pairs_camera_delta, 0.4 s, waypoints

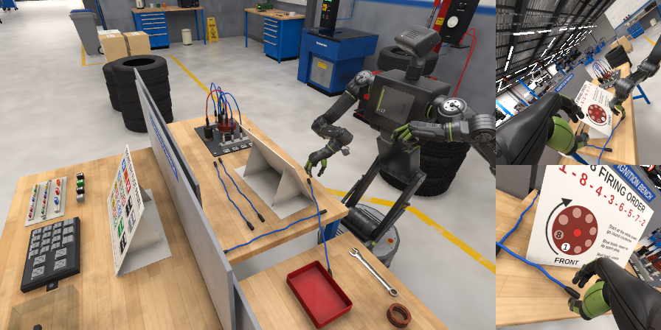R 327 45 1313, -4 86 51, -100 -2 -4, 26, tips 15 26 124, 24 67 126, 6 67 125, -10 40 66, -22 39 60. L 537 -70 948, -38 57 72, 77 64 -10, 26, tips 15 -26 124, 24 -67 125, 6 -68 125, -10 -40 66, -21 -39 59. Base. Camera 1708, 0 -81 -59

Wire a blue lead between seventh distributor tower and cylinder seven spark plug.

R: position x=-18 y=+38 z=+31 rotation rx=+0.3 ry=+1.0 rz=+0.6 thumb thumb_x=+0 thumb_y=+0 thumb_z=+0 middle middle_x=+0 middle_y=+0 middle_z=+0 ring ring_x=+0 ring_y=+0 ring_z=+0 little little_x=+1 little_y=+0 little_z=+0 | L: position x=-1 y=-1 z=+1 rotation rx=+0.1 ry=+0.0 rz=+0.0 grip=+1 thumb thumb_x=+0 thumb_y=+0 thumb_z=+0 middle middle_x=+0 middle_y=+0 middle_z=+1 ring ring_x=+0 ring_y=+0 ring_z=+1 little little_x=+1 little_y=+0 little_z=-1 | base forward=+0 left=+0 turn_left=+0.0
